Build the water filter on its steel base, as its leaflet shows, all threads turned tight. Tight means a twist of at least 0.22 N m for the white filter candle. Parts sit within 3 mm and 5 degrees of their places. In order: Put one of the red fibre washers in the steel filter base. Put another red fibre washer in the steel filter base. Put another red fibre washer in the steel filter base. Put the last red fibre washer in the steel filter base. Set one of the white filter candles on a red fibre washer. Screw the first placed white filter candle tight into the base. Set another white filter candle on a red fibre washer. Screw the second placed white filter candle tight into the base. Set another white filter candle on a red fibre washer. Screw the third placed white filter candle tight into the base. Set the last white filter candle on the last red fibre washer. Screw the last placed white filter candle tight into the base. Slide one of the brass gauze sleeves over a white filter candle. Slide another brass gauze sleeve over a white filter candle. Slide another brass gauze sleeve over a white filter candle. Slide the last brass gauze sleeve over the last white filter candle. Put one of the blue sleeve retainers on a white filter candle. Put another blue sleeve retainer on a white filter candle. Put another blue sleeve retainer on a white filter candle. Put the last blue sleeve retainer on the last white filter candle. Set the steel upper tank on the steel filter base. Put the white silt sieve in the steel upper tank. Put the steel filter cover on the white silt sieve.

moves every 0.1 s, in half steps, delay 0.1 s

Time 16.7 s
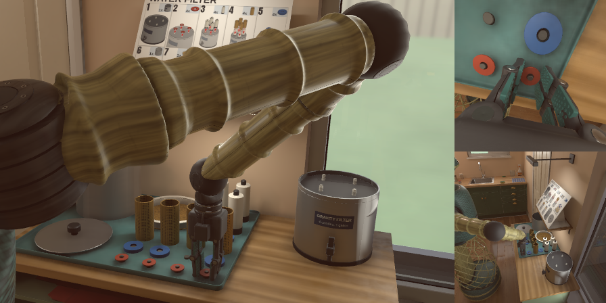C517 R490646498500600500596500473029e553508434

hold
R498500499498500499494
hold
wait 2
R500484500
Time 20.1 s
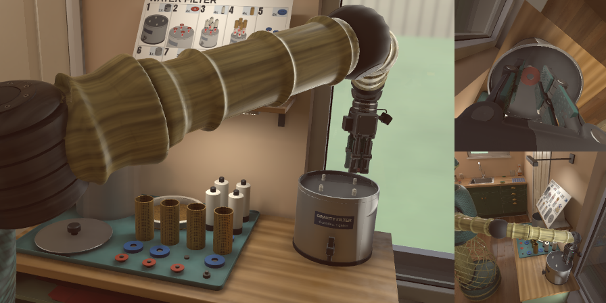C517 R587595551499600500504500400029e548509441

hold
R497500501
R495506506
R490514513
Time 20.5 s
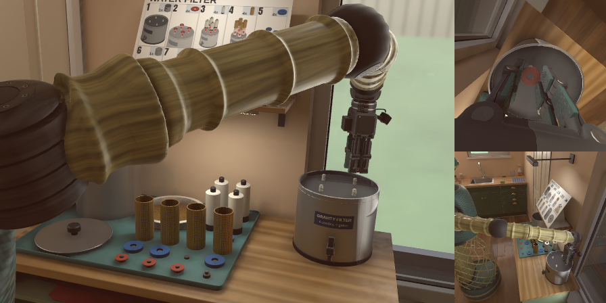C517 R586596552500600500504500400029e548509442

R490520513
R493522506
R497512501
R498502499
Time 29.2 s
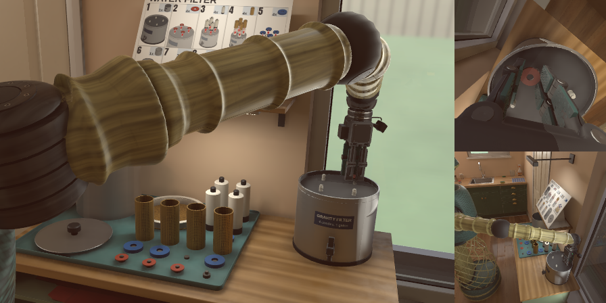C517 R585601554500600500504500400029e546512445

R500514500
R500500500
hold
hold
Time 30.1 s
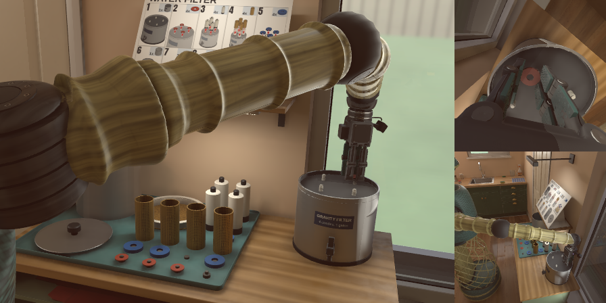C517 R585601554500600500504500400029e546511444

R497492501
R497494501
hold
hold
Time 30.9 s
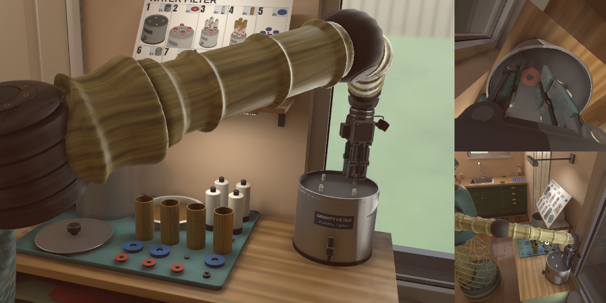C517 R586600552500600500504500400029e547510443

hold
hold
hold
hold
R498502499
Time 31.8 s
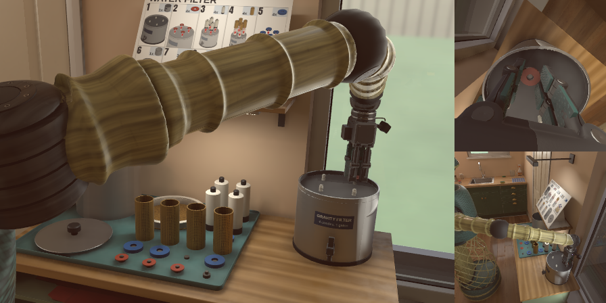C517 R587602551500600500504500400029e547511442

R498508499
R498508499
R498508499
R497508501
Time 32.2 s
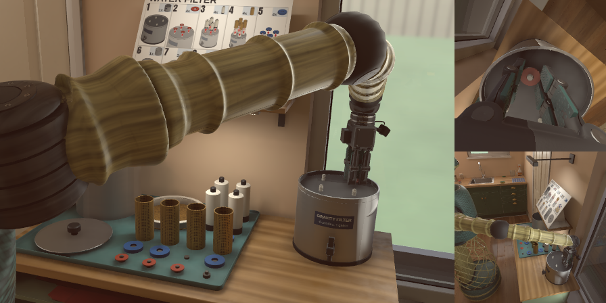C517 R587604551500600500504500400029e547512443

R497506501
hold
hold
R498498499500500500513
hold
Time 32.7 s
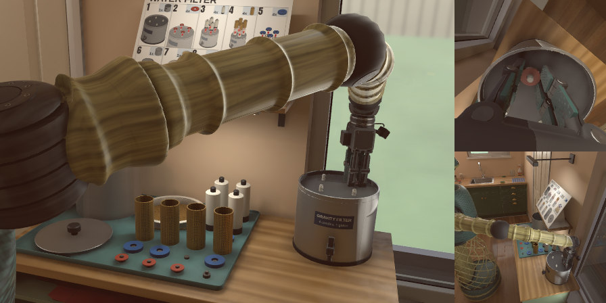C517 R587605551500600500504500400029e547512443

hold
hold
R498496499
R492486494500498500500
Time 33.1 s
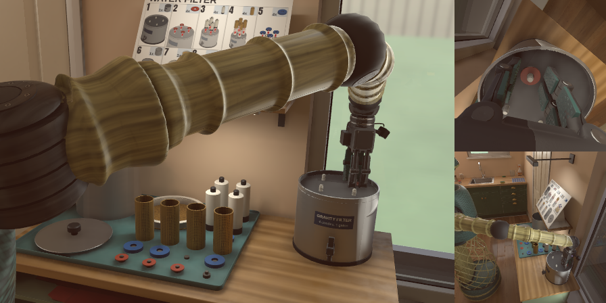C517 R586605551500600500504500400042e547512443

R481472485500494500500
R457462463500490500500
R434462442500486500500e531438426
R422468430500482500500e534444419
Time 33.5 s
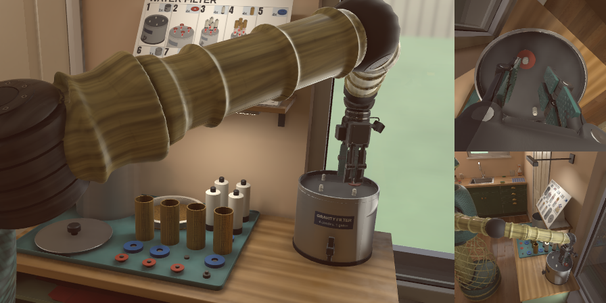C517 R576597542501600500513500401042e552502432

R418476430499480502500
R412488432498478504500
R408496436498478504503
R404504441497476501503
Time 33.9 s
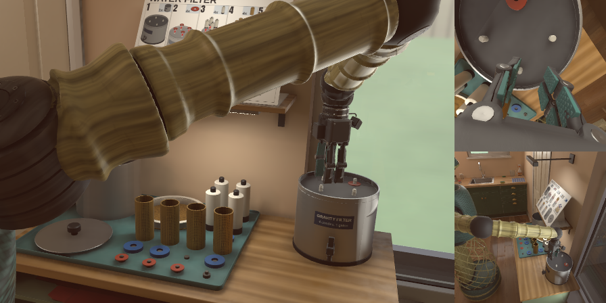C517 R559595529500600501527501404045e557491417

R402512445497476501500e509486467
R401522453498474504500e508496477
R401530457498472504503e504500491
R401536462497472501500e498498504
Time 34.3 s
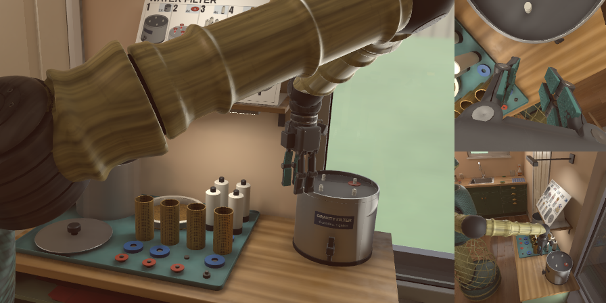C517 R535601516500600500548500412048e558489411

R400540468499470502500e494500513
R399542470499470502500e494504519
R399544470500470500504e489504528
R400544473500470500500e484502536
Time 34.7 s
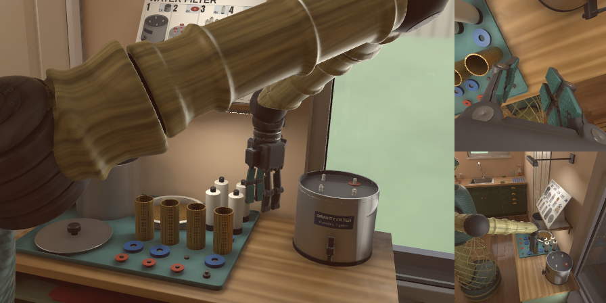C517 R514610510500600499567500426052e556489416

R401544475500470500500e481504542
R401544477500470500500e478508549
R400544479500472500500e475508555
R401548481502474501500e471512559
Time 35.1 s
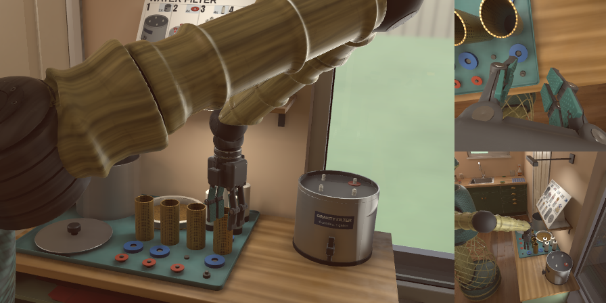C517 R492621505501600500582499442052e551490427

R401548486502476501500e463514567
R409554487499482502500e459520571
R420558492499486502500e461528568
R446554493e473530549
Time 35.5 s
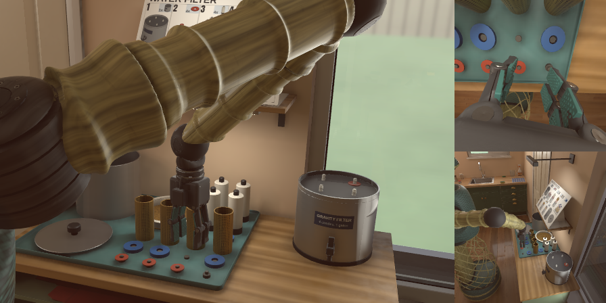C517 R475631503501600499588499453052e542494443

R473540497e487524529
R494520499502500501500
hold
hold
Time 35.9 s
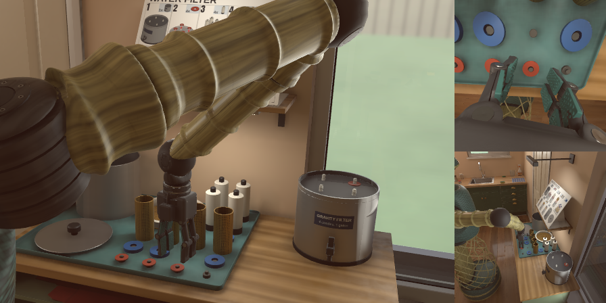C517 R472637502500600500589500454052e540497447

hold
R500516500
R501532498
R501538498
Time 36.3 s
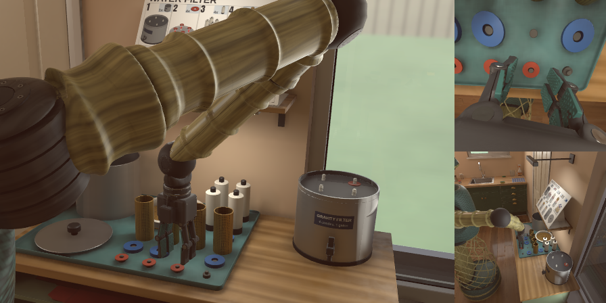C517 R472641502500600500589500454052e539499448

R500536500500500500491e500524511
R500522500e502520505
R500508500
hold
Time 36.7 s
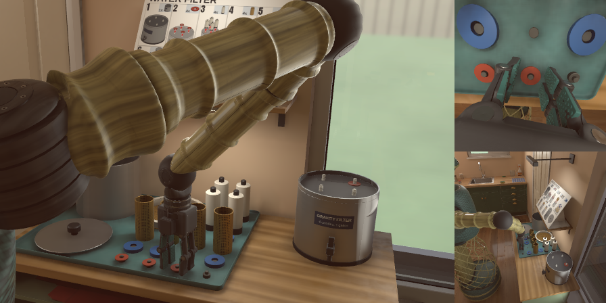C517 R472646502500600500589500454043e539503450

R498500499500500500481
hold
hold
hold
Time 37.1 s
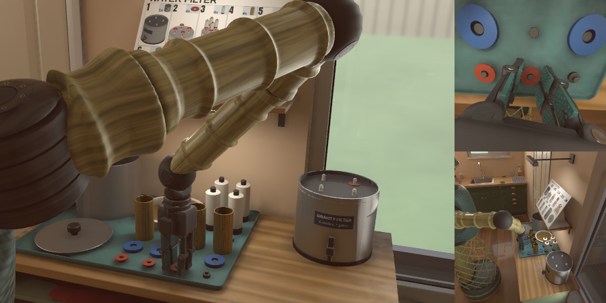C517 R472646502500600500589500454030e539503450

hold
R500500500500500500493
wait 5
R500502500
hold
hold
R500486500
R504468502500502500500
R522446505500510500500
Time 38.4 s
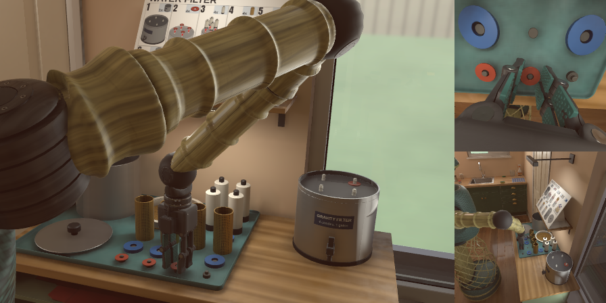C517 R473641502500600500588500452030e539500449

R544432509500520500500e528464449
R567430513500528500500e538468436
R580438517500532500500e539476434
R584444518498534499500
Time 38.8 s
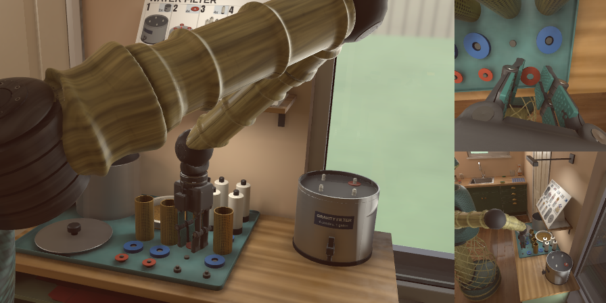C517 R486628505500600501578500437030e547493435

R582450517498536499500
R581450519501536498500
R578452518501536498500e521486453
R578454518498536499500e519490458
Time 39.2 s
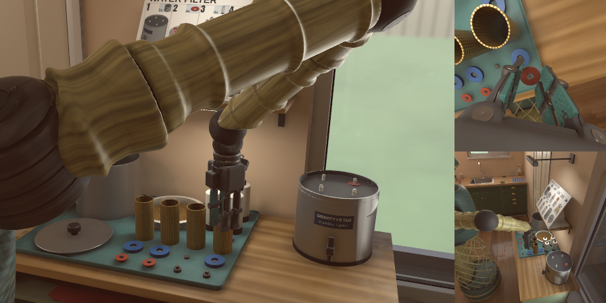C517 R506616509500600500554500416030e552489424

R579454518498536499500e515490461
R581452519500534500500
R585450521501534498500
R589452523501534498500
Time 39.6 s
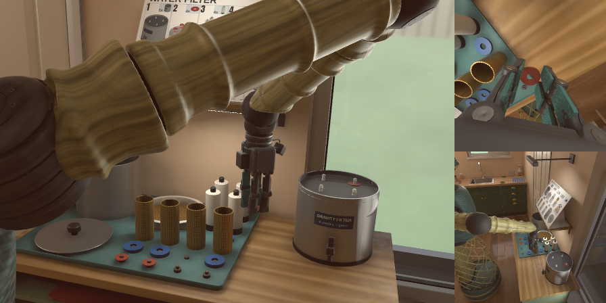C517 R525605514500600500530500405030e555487415

R592456524498530499500e510498478
R596464526498522499500e511510485
R597470528501512498500
R599480529501506498500
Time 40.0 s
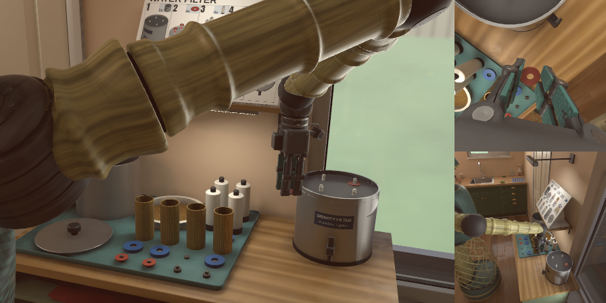C517 R543598519500600500517500401030e558488411

R601486530
R600494532501502498500e504526515
R600500532e504532520
R598506531e501534527
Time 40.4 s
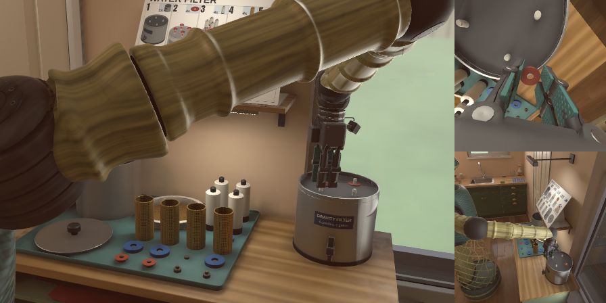C517 R569596527499600500515500401030e558494414

R592510530e498534530
R564514523
R535514514
R515508507
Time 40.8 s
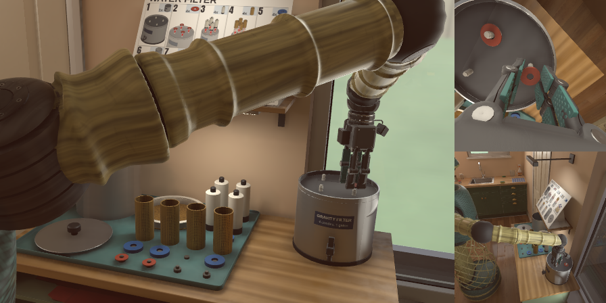C517 R581599531500600500515500401030e558500420

hold
hold
R498500499
hold
